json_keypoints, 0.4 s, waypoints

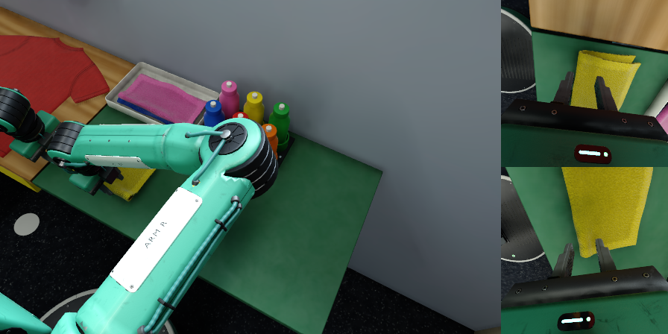R 442 50 59, 13 1 -99, 99 0 13, 35. L 445 227 59, 15 0 -99, 99 0 15, 35. Base. Camera 223 -423 841, 47 21 -86, 47 -88 4
{"right": {"points": [426.3, 49.6, 178.2, 414.3, 50.5, 55.7, 469.3, 50.4, 62.8]}, "left": {"points": [427.4, 227.2, 177.9, 472.2, 227.5, 63.2, 417.9, 227.3, 55.1]}, "base": [0.0, 0.0, 0.000]}

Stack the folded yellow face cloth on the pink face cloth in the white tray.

{"right": {"points": [430.2, 48.4, 137.4, 416.9, 50.1, 15.0, 471.9, 49.9, 21.6]}, "left": {"points": [428.3, 226.4, 137.2, 473.0, 226.1, 22.4, 418.7, 226.4, 14.4]}}
